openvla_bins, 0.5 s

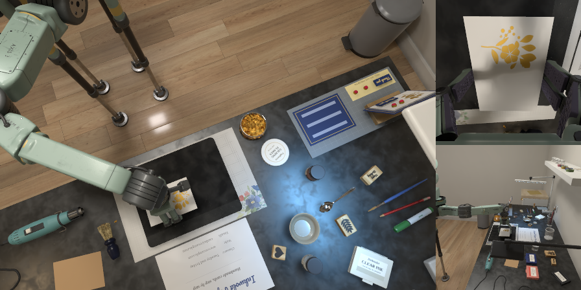R -146 166 818, 4 29 96, 37 89 -29, 100. Base. Camera 886, -1 -24 -97

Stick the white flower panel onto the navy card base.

127 43 108 95 159 135 204 128 128 128
